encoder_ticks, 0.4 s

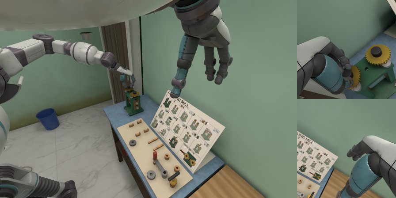R joints 14 120 20 118 -79 60 -140, 579 -381 566, 0 0 -100, 100 0 0, 119, tips 21 -14 152, 30 130 154, 6 130 155. L joints 112 67 -109 112 61 -47 45, 699 321 214, 2 0 -100, -98 21 -2, 17, tips 23 -40 152, 34 -78 154, 9 -77 154. Torso joints 528. Camera 310 -566 721, 46 70 -56, 83 -55 -1
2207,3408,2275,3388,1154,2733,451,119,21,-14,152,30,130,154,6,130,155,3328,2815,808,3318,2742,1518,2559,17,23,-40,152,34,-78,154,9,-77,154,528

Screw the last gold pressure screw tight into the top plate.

2208,3407,2275,3388,1153,2734,450,119,21,-14,152,30,130,154,6,130,155,3322,2817,817,3241,3059,1604,2058,2,23,-64,144,31,-65,150,8,-65,149,528
